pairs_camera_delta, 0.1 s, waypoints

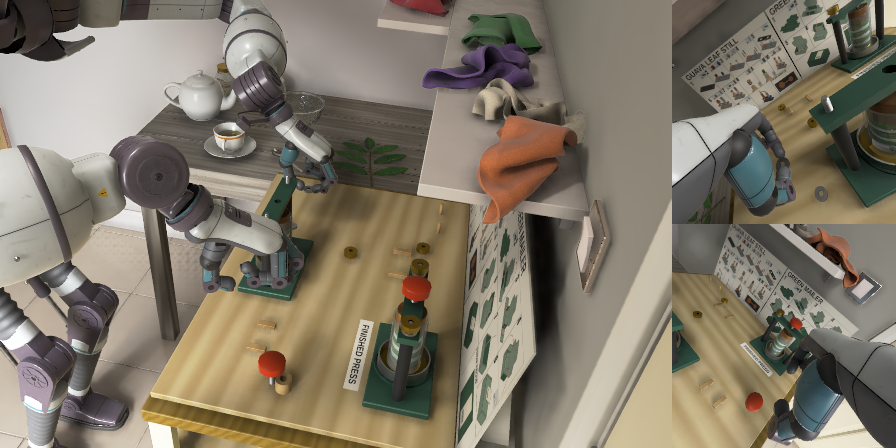R -123 96 898, -3 81 59, 99 -5 13, 29, tips 24 24 134, 25 92 135, 8 54 93. L -59 -75 1358, -2 81 58, -97 -15 18, 7, tips 24 -38 133, 27 -75 135, 9 -55 79. Base. Camera 841, 6 -81 -58

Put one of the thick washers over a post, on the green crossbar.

R: position x=+0 y=+0 z=+1 thumb thumb_x=+0 thumb_y=+0 thumb_z=+0 index index_x=+0 index_y=+0 index_z=+1 middle middle_x=+0 middle_y=+0 middle_z=+0 | L: position x=-5 y=-15 z=-27 rotation rx=-0.2 ry=-1.3 rz=-0.8 grip=-7 thumb thumb_x=+1 thumb_y=-8 thumb_z=-3 index index_x=+1 index_y=+7 index_z=-3 middle middle_x=+0 middle_y=+0 middle_z=+1 | base forward=+0 left=+0 turn_left=+0.0
